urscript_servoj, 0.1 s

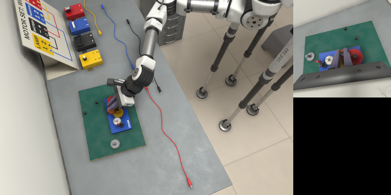R joints 47 87 -95 99 -133 68 72, 903 -3 871, 66 -11 -75, -18 -98 -1, 11. Torso joints 612. Base. Camera 938 431 1756, -19 -40 -89, -89 46 -2
servoj([0.8252, 1.5144, -1.6629, 1.7340, -2.3299, 1.1913, 1.2644])
rq_move(229)
set_torso([0.612])
set_base([0.000, 0.000, 0.0000])

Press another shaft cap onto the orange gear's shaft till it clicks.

servoj([0.8207, 1.5025, -1.6738, 1.7277, -2.3424, 1.1862, 1.2695])
rq_move(255)
